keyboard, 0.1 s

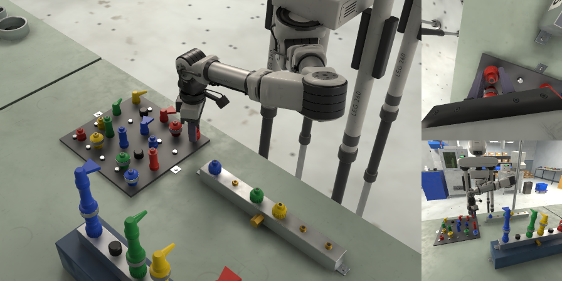R -45 939 1059, 0 100 -1, -18 -1 -98, 31. Base. Camera 966, 0 67 74, 100 0 0

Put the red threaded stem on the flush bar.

> d8 r9 s11 q3 x31
